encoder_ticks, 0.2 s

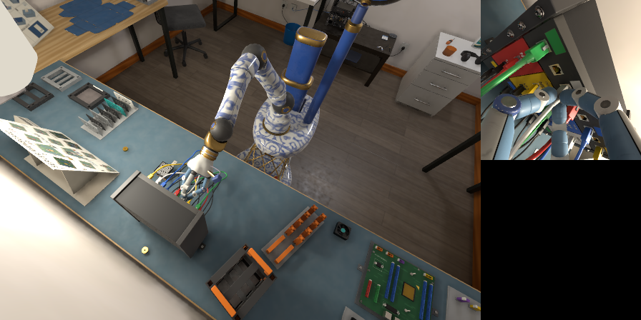R joints -126 -32 -122 92 -66 23 101, 716 -128 235, 81 -11 -58, 22 -85 47, 6, tips 0 -14 147, 7 3 145, -11 4 146. Torso joints 413. Base. Camera 920 127 953, -49 -18 -85, -44 89 7
611,1690,662,3098,1291,2312,3200,6,0,-14,147,7,3,145,-11,4,146,413,0,0,2048

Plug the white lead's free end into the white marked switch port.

620,1701,664,3113,1289,2299,3209,0,0,-6,143,2,1,142,-4,1,143,413,0,0,2048
